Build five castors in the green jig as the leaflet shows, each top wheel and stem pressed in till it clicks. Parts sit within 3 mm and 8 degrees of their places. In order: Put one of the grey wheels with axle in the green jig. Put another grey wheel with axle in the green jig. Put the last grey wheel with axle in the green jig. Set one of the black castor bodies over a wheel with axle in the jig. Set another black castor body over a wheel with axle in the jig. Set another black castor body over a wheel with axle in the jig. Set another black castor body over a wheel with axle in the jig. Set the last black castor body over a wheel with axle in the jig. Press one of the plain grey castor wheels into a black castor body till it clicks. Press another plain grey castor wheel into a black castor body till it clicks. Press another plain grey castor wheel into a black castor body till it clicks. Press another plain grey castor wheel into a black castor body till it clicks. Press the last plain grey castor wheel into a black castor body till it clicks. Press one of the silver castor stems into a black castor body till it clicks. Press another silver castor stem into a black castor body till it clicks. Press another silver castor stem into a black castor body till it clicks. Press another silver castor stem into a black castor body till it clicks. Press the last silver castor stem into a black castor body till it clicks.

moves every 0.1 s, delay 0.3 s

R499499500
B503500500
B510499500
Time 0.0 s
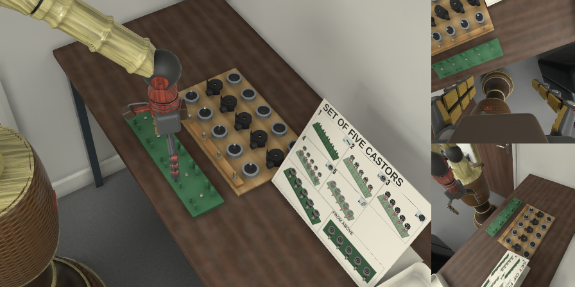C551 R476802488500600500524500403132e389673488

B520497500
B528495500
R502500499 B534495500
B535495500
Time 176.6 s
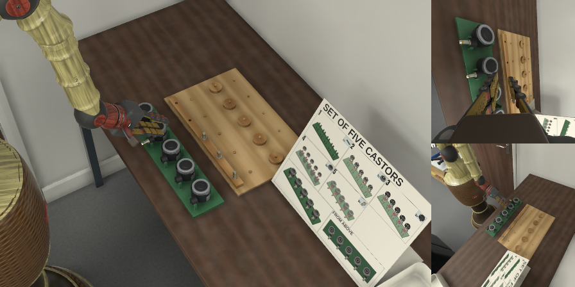C551 R465848552553570548553428545025e403699506

R528502504476462475500
R528502504477462475500
R528502504477462474500
R527502503477462474500
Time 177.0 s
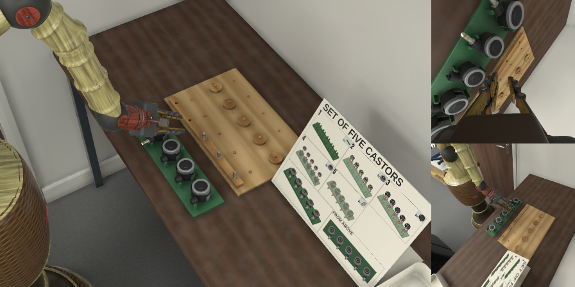C551 R477849554550569552494442581025e408704504

R526503503477463475500
R521507502481470480500
R516511501486479485500
R508512501493489492500
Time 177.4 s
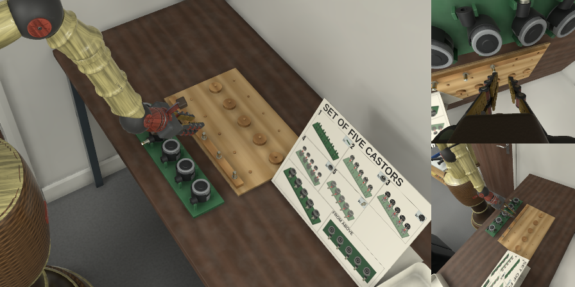C551 R487850556546569556442476578025e412708502

R502511500498496497500
R499506499
hold
hold
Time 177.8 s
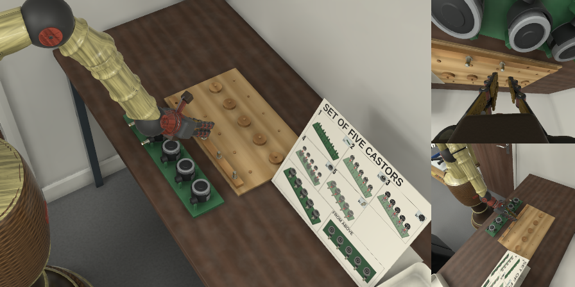C551 R493856557544570556421500561025e417714502

R499503499
R500509499500500501500
R500512499
R500510499
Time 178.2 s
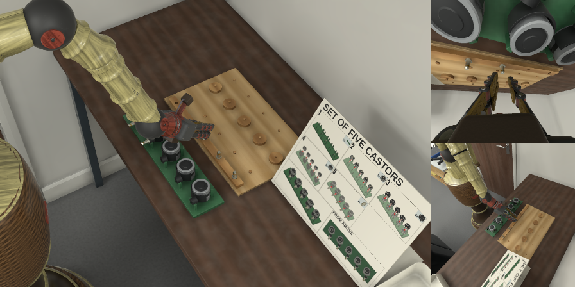C551 R493857557544570556421500562025e417715502

hold
hold
hold
R499498499500500500475
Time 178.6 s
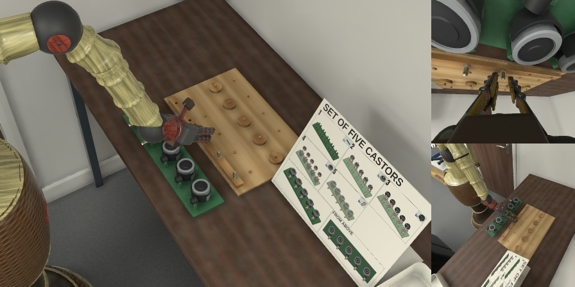C551 R493862557543571556421499562025e419718503

R500499499
hold
hold
hold
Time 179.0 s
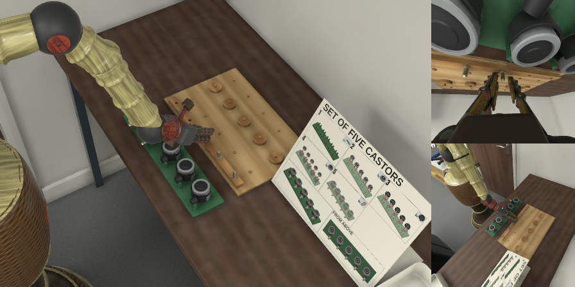C551 R493862557543571556421500562025e420719503

hold
hold
hold
hold
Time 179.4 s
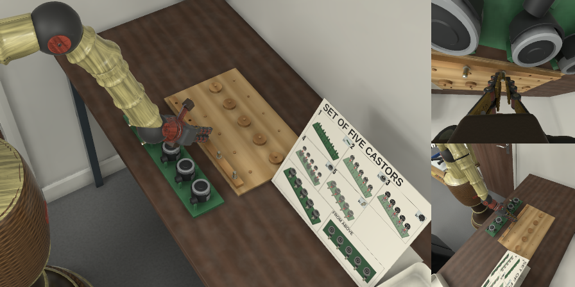C551 R493862557543571556421500562010e420719503

hold
hold
hold
R499493499
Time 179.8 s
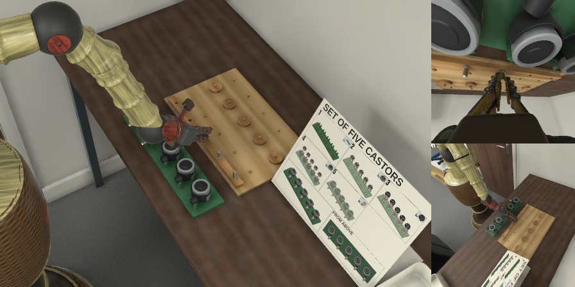C551 R493862557543571556421500562009e420719503

R499486499501502501500
R499476499505510506500
R497470498511520513500
R493472495517528519500
R487480490521533522500
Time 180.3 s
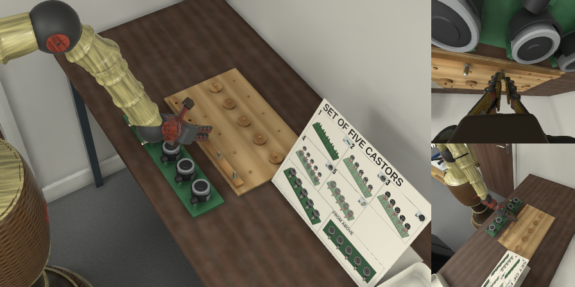C551 R493859557544571556423498563009e418715503

R481489485522536523500
R478493483523536523500
R476494483523536523500
R475495482523536523500
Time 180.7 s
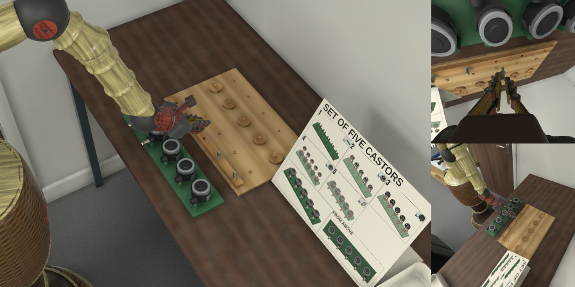C551 R489850555547570554458463583009e413706501

R475495482522536523500
R475497482522536523500
R475498482523536523500
R474499481524536522500
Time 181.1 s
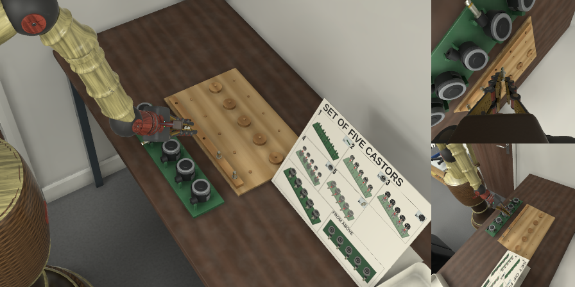C551 R480848548552569551517433573009e409702500

R474500480525536521500
R472501480525536520500
R471503479525536520500
R472505479525536520500
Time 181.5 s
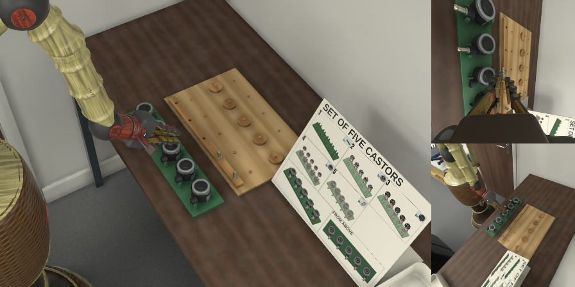C551 R470847540554570547566430528009e407698498

R474509481524535519500
R476515482524534518500
R478524484523532517500
R480531485522531515500
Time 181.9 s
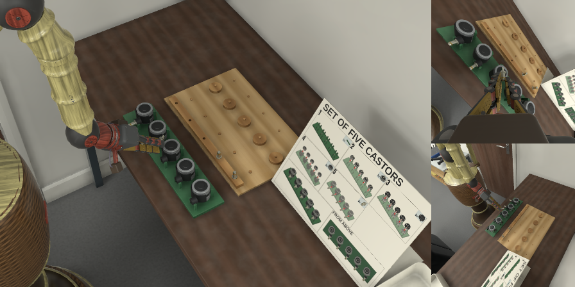C551 R459849532557570543582453467009e406698498

R486530489519526513500
R493524494515521509500
R502513500508512505500
R506505503503505502500
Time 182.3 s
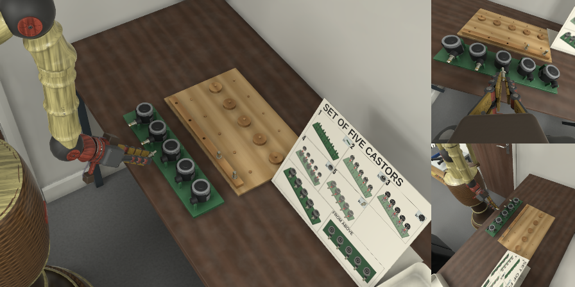C551 R450860526559570539564488424009e413709500

R506499504
hold
R501498500
hold
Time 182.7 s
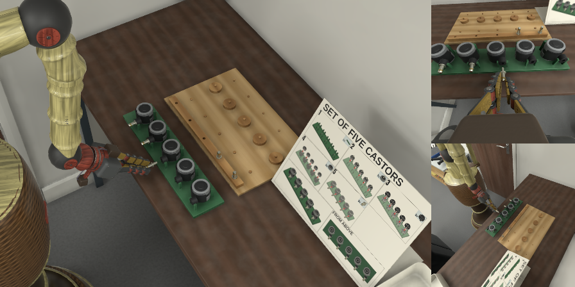C551 R451865527561570538552500415009e416713502

hold
hold
R502498500500499500500
R504498501
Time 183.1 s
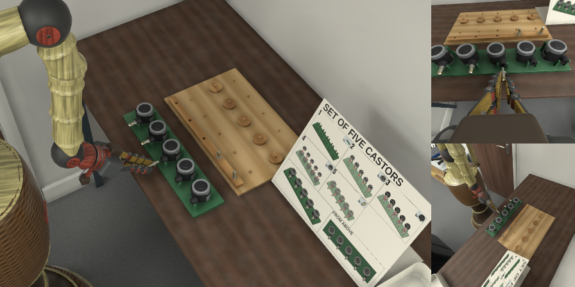C551 R452865527560570538553500415009e416713503

R506498502
R505498502
R504499502
R503499502
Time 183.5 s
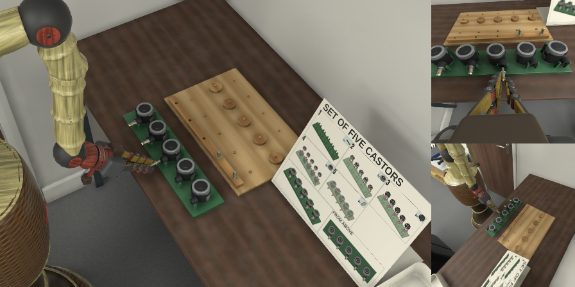C551 R453865528560570538553500415009e416713502

R505499503
R508498504
R511498506
R513498507500500500500
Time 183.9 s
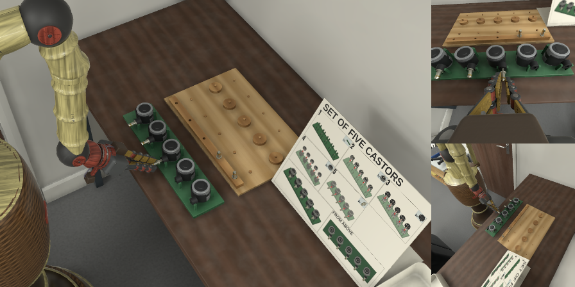C551 R455865529560570538553500415009e416713503

R512497506
hold
hold
R504497502
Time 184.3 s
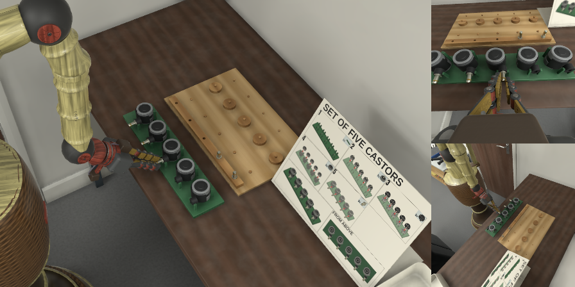C551 R458866531559572537553500415009e416712504

R501498500
R498498498
R497498497
R496498497
